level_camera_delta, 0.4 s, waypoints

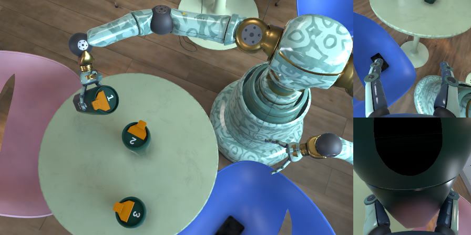R -252 933 357, 16 60 -78, -67 -52 -53, 69, tips 0 -40 98, 0 40 98. L 275 1015 209, -79 61 -6, -9 -2 100, 83, tips 0 50 96, 0 -49 97. Camera 1787, -1 95 31, 100 1 0

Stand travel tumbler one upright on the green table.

R479501458475536474485t500540495i500443480 L500500500
